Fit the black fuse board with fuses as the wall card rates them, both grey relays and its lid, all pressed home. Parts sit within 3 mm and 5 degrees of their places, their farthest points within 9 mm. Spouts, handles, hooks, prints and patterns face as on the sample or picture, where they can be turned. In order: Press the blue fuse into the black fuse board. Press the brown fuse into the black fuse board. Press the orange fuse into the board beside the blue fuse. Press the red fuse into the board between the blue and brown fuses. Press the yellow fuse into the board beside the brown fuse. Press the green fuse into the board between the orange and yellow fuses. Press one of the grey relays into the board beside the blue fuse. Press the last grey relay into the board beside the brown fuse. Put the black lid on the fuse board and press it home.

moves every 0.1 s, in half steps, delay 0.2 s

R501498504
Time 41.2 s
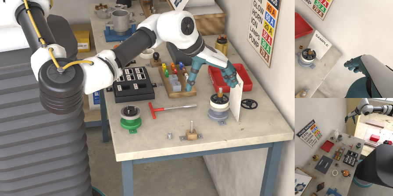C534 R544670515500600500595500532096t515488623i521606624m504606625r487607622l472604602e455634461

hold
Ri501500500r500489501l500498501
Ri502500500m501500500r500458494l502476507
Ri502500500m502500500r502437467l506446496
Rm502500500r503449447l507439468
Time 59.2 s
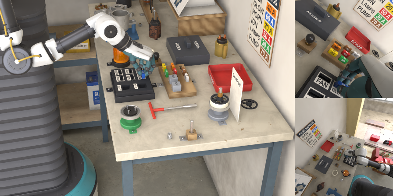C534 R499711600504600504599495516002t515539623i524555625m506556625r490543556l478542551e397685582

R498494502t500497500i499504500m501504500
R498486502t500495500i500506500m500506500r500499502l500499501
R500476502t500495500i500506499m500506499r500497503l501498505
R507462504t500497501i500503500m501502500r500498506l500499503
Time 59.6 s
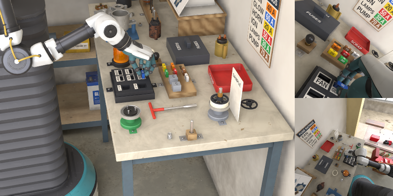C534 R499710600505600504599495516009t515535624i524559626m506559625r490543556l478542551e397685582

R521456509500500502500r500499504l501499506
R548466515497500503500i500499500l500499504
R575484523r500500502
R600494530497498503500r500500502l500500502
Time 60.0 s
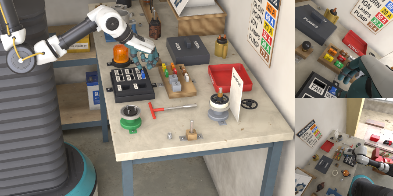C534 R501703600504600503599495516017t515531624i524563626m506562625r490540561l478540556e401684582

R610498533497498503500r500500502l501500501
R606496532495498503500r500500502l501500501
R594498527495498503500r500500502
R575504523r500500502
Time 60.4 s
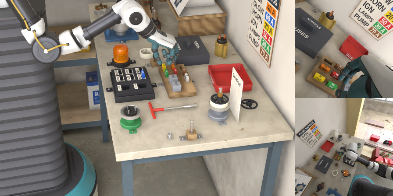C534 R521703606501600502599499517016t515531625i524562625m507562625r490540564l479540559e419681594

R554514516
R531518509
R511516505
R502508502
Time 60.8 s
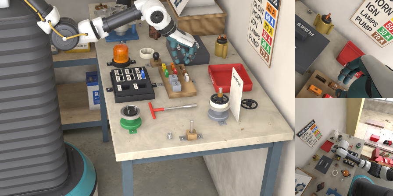C534 R535705610499600500598501518016t515531625i524562625m507562625r490540566l479539559e433674604

R498502502
hold
hold
R496508499
R496518499
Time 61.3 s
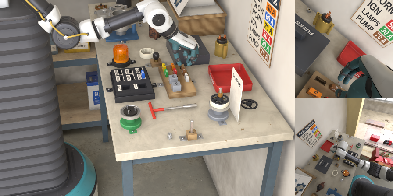C534 R536707610500600500598500518016t515531625i524562625m507562625r490540566l479539559e434673605

R496528501
R498530502t500506500i500496500m500495500
R498524502
R498510502t500506500i500495500m500495500
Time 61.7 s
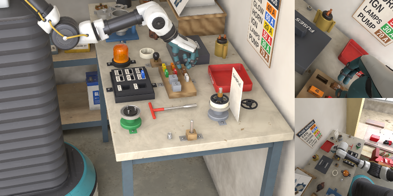C534 R536710610500600500598500518016t515531625i524562625m507562625r490540566l479539559e434674605

Rt500506500i500495500m500495500
R498498502t500502500i499500500m500499500
Rt502522491i498491496m499490495r500500499l500500499
R498498502t506541476i496481491m498481488r500500497l500500497
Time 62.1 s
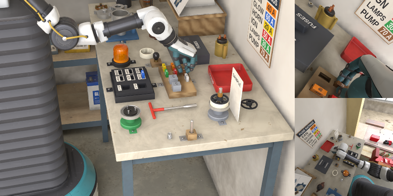C534 R536714610500600500598500518006t515536625i524557626m507557626r490540566l479539559e433674605

R498488502t509551461i495473485m497474482
R498474502t509549463r500500497
R498452502t509549463i493473485m497472482r500500497l501501498
R496436501i494471485l501501498
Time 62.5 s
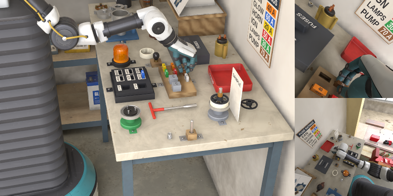C534 R536714610500600500598500518002t516539624i525557625m507557625r490540563l479539557e433674605

R482432498t508548464r500500497l501501498
R464442494i494471484r500500497l500500498
R438464486
R414482481502500498500m497472481r500501498l500500498
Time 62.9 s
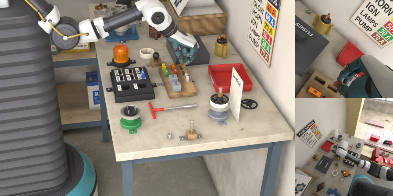C534 R535704610500600500598500518002t516540624i524557626m507557625r490540560l479540555e434674604

R397494477
R389496475503500497500
R388498477503502497500r499501499l500501499
R386498477503502497500
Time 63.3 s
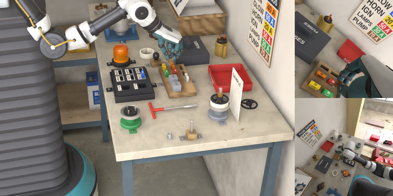C534 R520699606501600501598498517002t515540624i524557625m507557625r490541558l479541552e422680596

R388498477
R393498476502500498500r500501499
R404502481502500498500
R418504484502500498500
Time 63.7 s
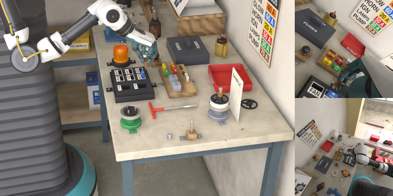C534 R498699601504600502599495516002t515540624i524557625m507557625r490541557l478541552e401684581

R443518491
R466530497
R487530501
R498520502
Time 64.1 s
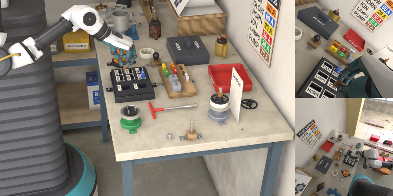C534 R482701597506600503599494516002t515540624i524557625m507557625r490542556l478542551e384678565

R502510502
hold
hold
hold
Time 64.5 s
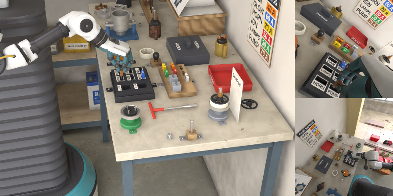C534 R480705597505600503599494516002t515540624i524557625m507557625r490542556l478542551e380679566

hold
hold
R503498503
Rt508548465r500501499
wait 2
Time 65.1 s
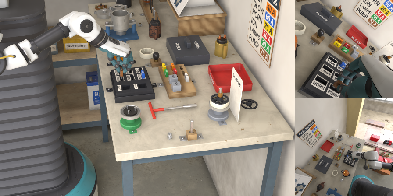C534 R480706597505600503599494516002t515540624i524557625m507557625r490542556l478542551e380679566

R496500501499498494500
R492504500499494487500
R491508502
R497510503
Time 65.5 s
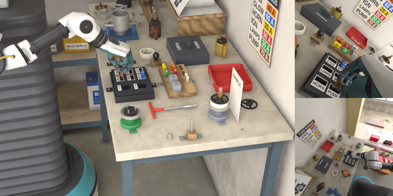C534 R480706596508600503598492517002t515540624i524557625m507557625r490543556l478542551e380679566

R505510503
R509510504
R505510503
R500512502
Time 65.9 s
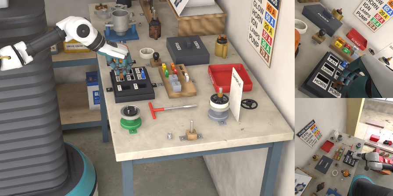C534 R480708596511599503598489519002t515540624i524557625m507557625r490543556l478542551e376679566

R498516502
R498522502
R500534502
R498544500
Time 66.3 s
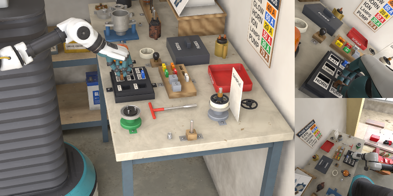C534 R480710597511599503597488519002t515540624i524557625m507557625r490543556l478542551e376679567

R498542500t509549463i494472485m497473482
R498534500
R500520500
R500506500
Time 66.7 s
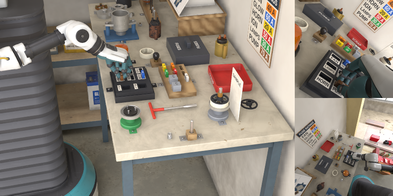C534 R480711597513599503597486519002t515540623i524557625m507556625r490543556l478542551e375680568

R500498500
R500492502
R500492502
R500492502
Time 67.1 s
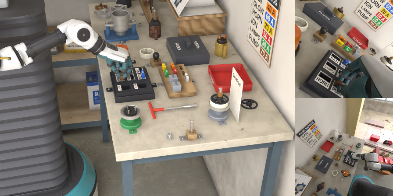C534 R480711597511599503598489519002t515540623i524557625m507557625r490543556l478542551e376680567

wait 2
R500494502t503529486i497485494m498485492
R500498502t500499500i500499500m500499500
Rt500498500i500502500m501502500
R500496502t501497500i500504500m502504500
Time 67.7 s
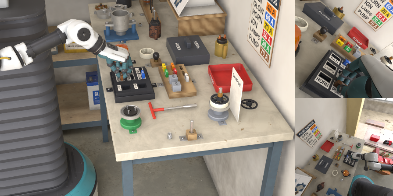C534 R480711597511599503598489519003t515540624i523558626m505557626r490543556l478542551e376679567

R500488502t500494499i500506499m501505499r500499502l500499502
R502476502t500493500m500505499r500498506l500499504
R511462507t500496501i500501500m500502500r500499504l500499503
R524456513m499500500r500497504l501499505
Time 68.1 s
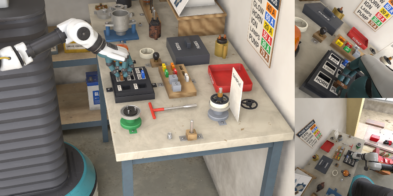C534 R480709596511599503598489519013t515534623i524563625m507562625r490542557l478541552e376679567

R550466525499500504500r500499505
R576484537499502506500i500499500l501499504
R598496548498502508500m500499500r500501503l500500502
R609498555496500509500l500500501
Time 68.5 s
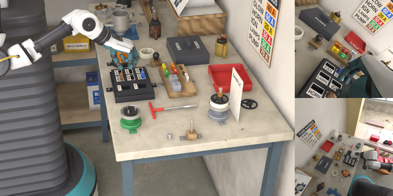C534 R486703599509600503598490519016t515531625i524563626m506563625r490539563l479540558e383681569

R612498558496500509500r500500501
R609496555496500507500
R599496551499500506500
R588498544499502506500
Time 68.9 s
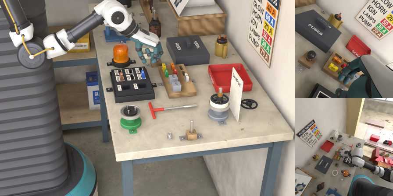C534 R507703610503600501598497518016t515532625i524562626m506562625r490540565l479539559e406686594

R570506534
R552512526
R528516514498500498500
R510516508
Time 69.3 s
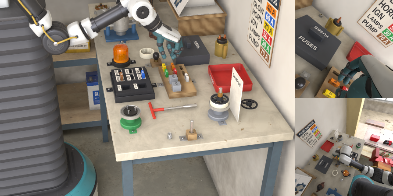C534 R524704618499600501598501518016t515532625i524562626m506562625r490540566l479539559e424680608

hold
hold
R498498500
hold
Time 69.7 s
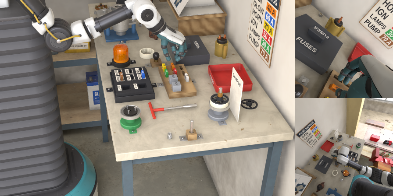C534 R526707619500600500598500518016t515532625i524562626m506562625r490540566l479539559e426679611

hold
R498496502
hold
R496494501
R494494501
hold
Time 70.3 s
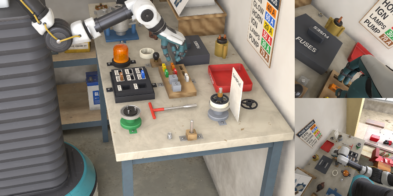C534 R527707619500600500598500518016t515532625i524562626m506562625r490540566l479539559e426679611

hold
hold
R500508502
R500518502
R498528502
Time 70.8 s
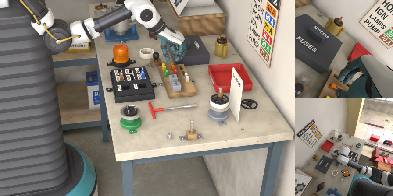C534 R526707619500600500598500518016t515532625i524562626m506562625r490540566l479539559e426679610

R498530502t500506500i500494500m500495500
R498522502
R498512502t500506500i500494500m500495500
Ri500494500m500495500
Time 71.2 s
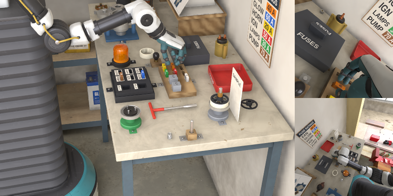C534 R526712619500600500598500518014t515533625i524561626m506561625r490540566l479539559e425679610

Rt501512496i499494498m500495498
Rt504533484i496484493m499486492r500501498l500500498
R498498502t508549467i494476486m498478485r500500497
R498486502t509551462i494472483m498475482l501500497
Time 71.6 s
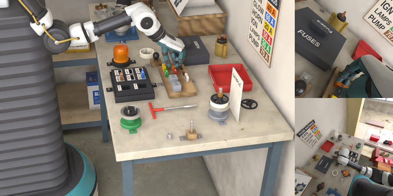C534 R526714619500600500598500518005t515536625i524556626m506556626r490540566l479539559e425680610

R498470502i494470483m498474483r500500497
R498446500r500500497l501501498
R492428498t508549463r500500497l500501498
R475430494500500498500t508549464r500500497l500500498
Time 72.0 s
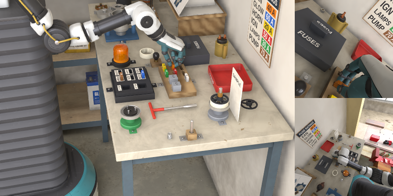C534 R526712619500600500598500518002t516540624i524556626m506556625r490540563l479539556e425679610

R451448489501500496500m498473482l500500498
R418472480503500495500r500501497l500501498
R397486473504500493500
R392496470504500493500
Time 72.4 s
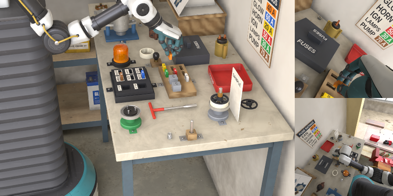C534 R522700617501600500598499518002t516540624i524557626m506557625r490540559l479540554e424680609

R403502474504500493500r499501499l500501498
R428516482
R455530490
R479532495r500502499
